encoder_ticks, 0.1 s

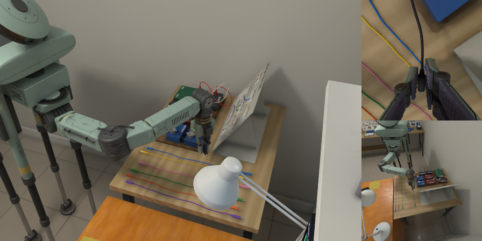R joints 13 99 -85 83 -83 95 -85, 738 286 77, 4 1 -100, 41 91 3, 10. Torso joints 581. Base. Camera 1243 -664 1059, -43 66 -61, 84 54 0
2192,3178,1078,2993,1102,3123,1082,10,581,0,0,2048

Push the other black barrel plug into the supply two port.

2161,3226,1105,2993,1117,3129,1241,0,581,0,0,2048
